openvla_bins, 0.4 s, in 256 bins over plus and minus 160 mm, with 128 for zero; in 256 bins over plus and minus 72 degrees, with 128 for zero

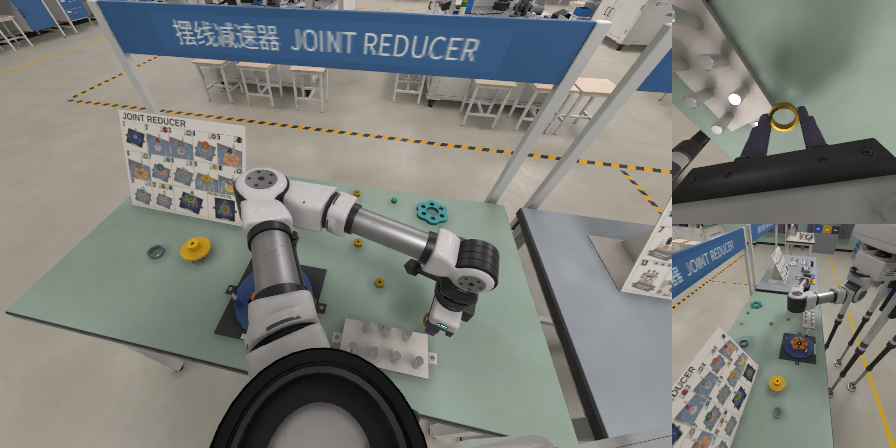R 215 212 565, 1 66 75, 46 -67 58, 38. Base. Head -9 49. Camera 1421, 0 -66 -75

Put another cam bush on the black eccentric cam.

60 99 138 126 143 142 0 128 128 128 128 128
